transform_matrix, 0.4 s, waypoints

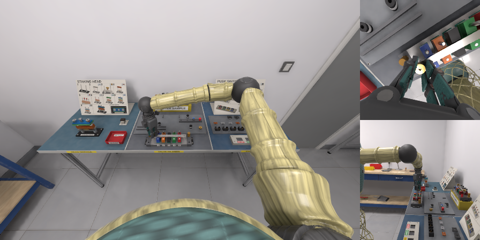R 687 73 82, 1 0 -100, -84 -55 -1, 20. Head -10 42. Camera 133 -14 680, 73 -13 -67, -17 -99 0
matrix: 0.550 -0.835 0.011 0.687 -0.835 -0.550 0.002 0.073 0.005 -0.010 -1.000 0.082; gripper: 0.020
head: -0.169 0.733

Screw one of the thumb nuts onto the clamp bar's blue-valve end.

matrix: 0.096 -0.995 0.010 0.685 -0.995 -0.096 -0.002 0.073 0.003 -0.010 -1.000 0.081; gripper: 0.035
